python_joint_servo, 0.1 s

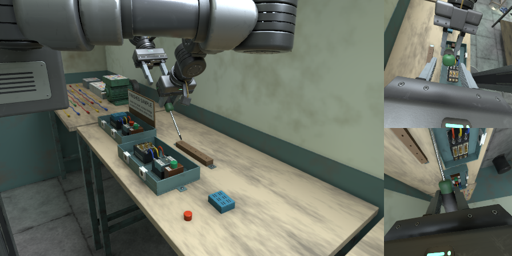R joints 89 28 -98 116 -40 -2 85, 449 11 1036, -1 67 -74, -100 0 1, 31. L joints 92 44 -90 123 -45 8 84, 451 76 1100, 1 -71 -71, -100 -1 -1, 54. Torso joints 808. Camera 73 -736 1272, 50 78 -36, 85 -53 2
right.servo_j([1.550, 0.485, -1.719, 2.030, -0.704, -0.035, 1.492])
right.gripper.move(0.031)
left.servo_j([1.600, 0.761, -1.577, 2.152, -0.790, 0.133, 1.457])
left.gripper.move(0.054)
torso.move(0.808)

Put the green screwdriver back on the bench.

right.servo_j([1.550, 0.487, -1.719, 2.032, -0.704, -0.036, 1.492])
right.gripper.move(0.000)
left.servo_j([1.612, 0.774, -1.570, 2.153, -0.799, 0.156, 1.459])
